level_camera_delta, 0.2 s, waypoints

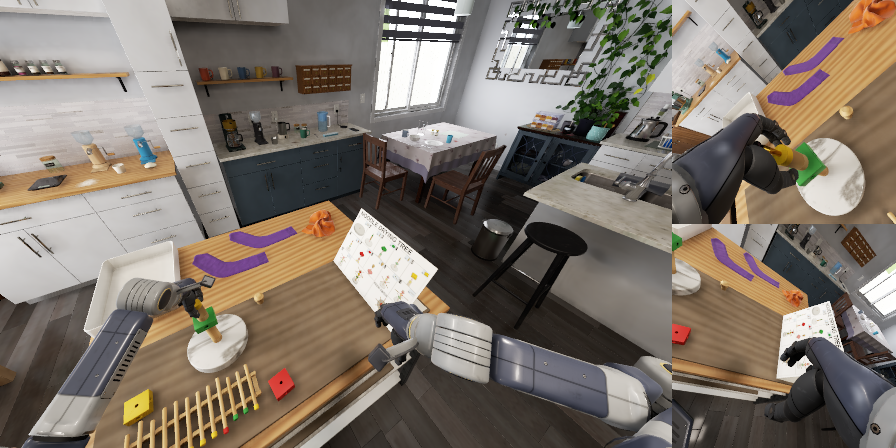R 122 515 244, 0 100 0, -26 0 97, 70, tips 15 5 125, 24 90 126, 6 89 125, -10 40 66, -22 39 60. L -411 595 378, 1 100 0, 41 0 -91, 37, tips 15 -20 124, 24 -73 125, 6 -73 125, -10 -40 66, -22 -39 59. Base. Head 0 37. Camera 1706, 0 61 80, 100 0 0

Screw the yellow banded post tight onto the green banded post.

R500500500500500500499t500501500i500500499m500500500r500500500l501500500 L500501500499446500499t500500500i500500500m500500500r500500501l501500500 B500500500
